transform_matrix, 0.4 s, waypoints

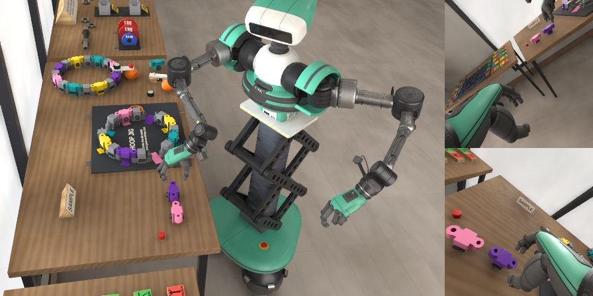R 549 22 84, -1 0 -100, 81 -59 -1, 52, tips 14 13 124, 24 80 125, 6 80 125, -10 40 66, -21 39 59. L 307 538 136, 1 -2 -100, -91 41 -2, 44, tips 16 -17 124, 24 -76 125, 7 -77 125, -10 -40 66, -21 -39 60. Base. Camera 1311 977 1187, -57 -55 -62, -73 67 8
right matrix: 0.585 0.811 -0.010 0.549 0.811 -0.585 0.002 0.022 -0.004 -0.009 -1.000 0.084; gripper: 0.052; thumb: 0.014 0.013 0.124; index: 0.024 0.080 0.125; middle: 0.006 0.080 0.125; ring: -0.010 0.040 0.066; little: -0.021 0.039 0.059
left matrix: -0.408 -0.913 0.010 0.307 -0.913 0.408 -0.016 0.538 0.011 -0.016 -1.000 0.136; gripper: 0.044; thumb: 0.016 -0.017 0.124; index: 0.024 -0.076 0.125; middle: 0.007 -0.077 0.125; ring: -0.010 -0.040 0.066; little: -0.021 -0.039 0.060
base: 0.000 0.000 0.000

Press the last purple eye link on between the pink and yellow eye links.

right matrix: 0.592 0.806 -0.006 0.561 0.806 -0.592 -0.002 0.030 -0.005 -0.004 -1.000 0.070; thumb: 0.015 0.013 0.124; index: 0.023 0.080 0.125; little: -0.021 0.039 0.058
left thumb: 0.016 -0.016 0.124; index: 0.025 -0.075 0.125; ring: -0.010 -0.040 0.065
